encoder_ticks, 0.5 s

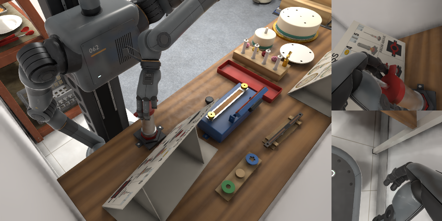R joints -27 15 -45 61 -32 -47 98, 95 -216 371, -47 5 -88, 69 -61 -40, 66, tips 16 5 124, 27 88 125, 6 88 125, -13 40 67. L joints 111 66 -90 140 -104 47 -123, 319 -26 980, 4 0 -100, -62 78 -2, 67, tips 17 -5 124, 27 -88 125, 6 -88 125, -13 -41 62. Torso joints 600. Base. Camera 764 -356 1621, -47 44 -77, 70 71 -2
1744,2221,1541,2745,1683,1514,3159,66,16,5,124,27,88,125,6,88,125,-13,40,67,3306,2800,1023,3643,860,2588,651,67,17,-5,124,27,-88,125,6,-88,125,-13,-41,62,600,0,0,2048

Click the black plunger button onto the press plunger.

1744,2221,1541,2744,1683,1515,3159,67,16,5,124,28,88,125,6,88,125,-13,40,67,3357,2860,1088,3618,1032,2633,555,64,16,-7,124,27,-87,125,6,-88,125,-13,-41,66,600,0,0,2048
